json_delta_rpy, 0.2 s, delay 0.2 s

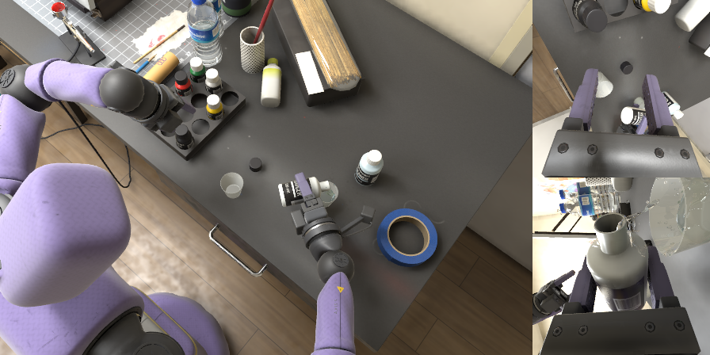R 480 -117 69, 53 82 -19, -3 -20 -98, 43. L 405 120 165, 41 -4 -91, 88 -23 41, 42. Camera 160 -294 920, 31 26 -91, 65 -76 0

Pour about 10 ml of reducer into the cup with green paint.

{"right": {"position": {"x": -1.3, "y": 0.9, "z": -2.6}, "rotation": {"roll": -4.7, "pitch": -5.5, "yaw": 0.3}, "grip": 0.54}}
